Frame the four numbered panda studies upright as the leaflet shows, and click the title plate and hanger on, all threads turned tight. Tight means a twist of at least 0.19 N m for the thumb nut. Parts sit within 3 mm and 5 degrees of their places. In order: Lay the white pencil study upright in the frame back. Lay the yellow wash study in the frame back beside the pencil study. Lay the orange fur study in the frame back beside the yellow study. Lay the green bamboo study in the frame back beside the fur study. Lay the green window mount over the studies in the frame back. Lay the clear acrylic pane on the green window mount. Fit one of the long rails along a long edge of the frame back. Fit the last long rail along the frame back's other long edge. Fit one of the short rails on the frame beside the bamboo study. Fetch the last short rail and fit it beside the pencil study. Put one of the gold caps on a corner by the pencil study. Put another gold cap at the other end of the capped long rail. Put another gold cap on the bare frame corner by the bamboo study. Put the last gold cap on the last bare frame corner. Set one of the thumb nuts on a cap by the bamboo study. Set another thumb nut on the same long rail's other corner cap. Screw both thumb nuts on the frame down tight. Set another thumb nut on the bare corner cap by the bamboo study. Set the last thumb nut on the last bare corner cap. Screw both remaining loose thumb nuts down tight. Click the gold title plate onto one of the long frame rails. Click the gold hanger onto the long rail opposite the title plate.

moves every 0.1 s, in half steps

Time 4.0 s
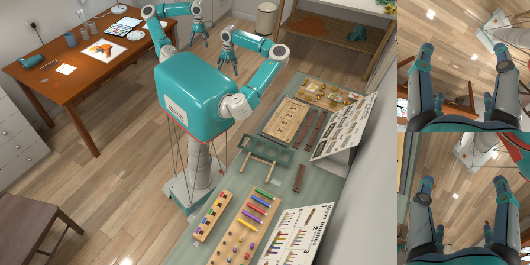C550 R530737568500600500435500576126t500427623i572500623m500572623r428500623e587690522 L491732633500600500564500423126t500573623i573500623m500427623r427500623e420692641

R502498500 B567528477
B568526477
B570525477
B569524477
B567523477
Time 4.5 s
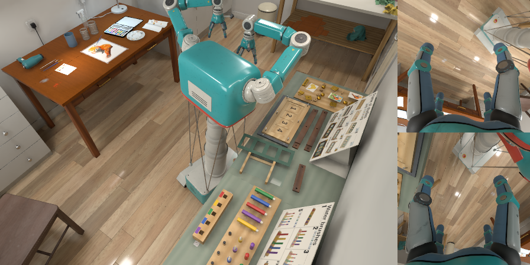C550 R563738596499600500435500576126t500427623i572500623m500572623r428500623e617690547 L524732661500600500564500423126t500573623i573500623m500427623r427500623e450692666

B566521477
B564520477
B560519477
B557518477
B552517477
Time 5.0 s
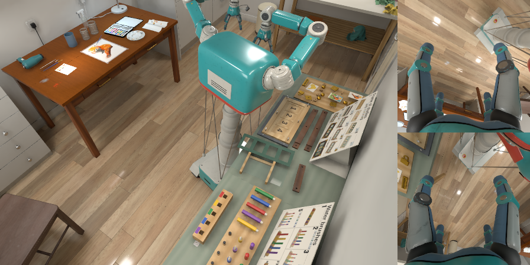C550 R590737618500600500435500576126t500427623i572500623m500572623r428500623e643690570 L551732683500600500564500423126t500573623i573500623m500427623r427500623e477692689

B547517477
B542516477
B537515477
B530515477
B524514477
